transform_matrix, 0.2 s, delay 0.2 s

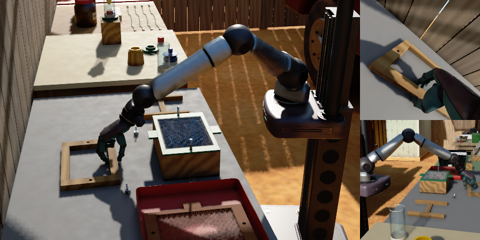R 685 341 16, 0 0 -100, 97 23 0, 24, tips 15 27 124, 23 66 125, 6 66 125, -10 40 66, -22 39 60. Base. Camera 399 1802 870, 4 -90 -44, -100 -4 0
matrix: -0.225 0.974 0.002 0.685 0.974 0.225 -0.004 0.341 -0.004 0.001 -1.000 0.016; gripper: 0.024; thumb: 0.015 0.027 0.124; index: 0.023 0.066 0.125; middle: 0.006 0.066 0.125; ring: -0.010 0.040 0.066; little: -0.022 0.039 0.060
base: 0.000 0.000 0.000

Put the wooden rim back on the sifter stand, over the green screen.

matrix: -0.230 0.972 0.052 0.685 0.973 0.229 0.009 0.341 -0.003 0.053 -0.999 0.027; gripper: 0.005; thumb: 0.018 0.056 0.114; index: 0.022 0.051 0.121; middle: 0.006 0.051 0.120; ring: -0.010 0.040 0.063; little: -0.021 0.039 0.058
